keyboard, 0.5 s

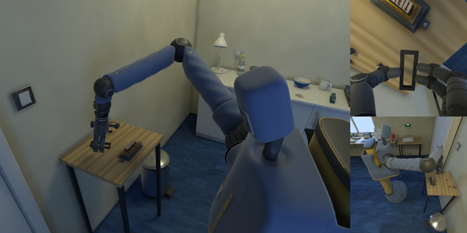R -370 773 920, -20 98 7, 7 9 -99, 33, tips 0 -29 158, 15 26 160, -15 26 160. Base. Camera 1658, 1 54 84, 100 -2 0

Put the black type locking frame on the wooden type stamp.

> d99 r4 w36 i6 q41 l6 x15
